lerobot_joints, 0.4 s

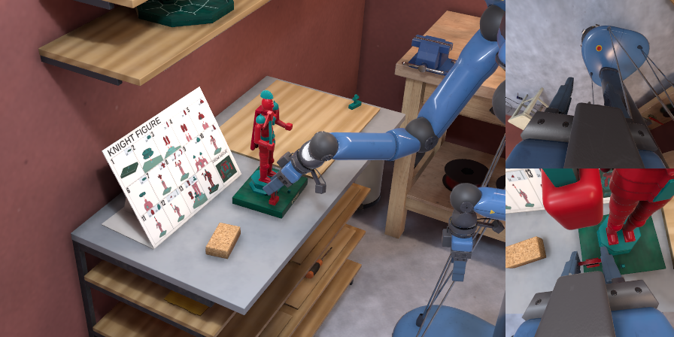R joints -35 29 76 -30 -79 50, 649 50 951, 62 -17 -77, -27 -96 0, 40. L joints 0 -49 144 0 -99 0, 133 216 875, -7 0 -100, 0 -100 0, 59. Torso joints 710. Base. Camera 399 1715 2170, 15 -81 -57, -98 -19 1
{"right_j1.pos": -35.2, "right_j2.pos": 29.4, "right_j3.pos": 75.5, "right_j4.pos": -30.3, "right_j5.pos": -78.6, "right_j6.pos": 49.7, "right_grip.pos": 43, "left_j1.pos": 0.2, "left_j2.pos": -49.3, "left_j3.pos": 143.9, "left_j4.pos": -0.1, "left_j5.pos": -98.6, "left_j6.pos": -0.5, "left_grip.pos": 63, "t1.pos": 709.9, "forward.pos": 0.0, "left.pos": 0.0, "turn_left.pos": 0.0}

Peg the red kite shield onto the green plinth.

{"right_j1.pos": -35.1, "right_j2.pos": 29.5, "right_j3.pos": 75.0, "right_j4.pos": -30.3, "right_j5.pos": -78.1, "right_j6.pos": 50.0, "right_grip.pos": 32, "left_j1.pos": 0.3, "left_j2.pos": -49.3, "left_j3.pos": 143.9, "left_j4.pos": 0.0, "left_j5.pos": -98.6, "left_j6.pos": -0.5, "left_grip.pos": 63, "t1.pos": 709.9, "forward.pos": 0.0, "left.pos": 0.2, "turn_left.pos": 0.0}
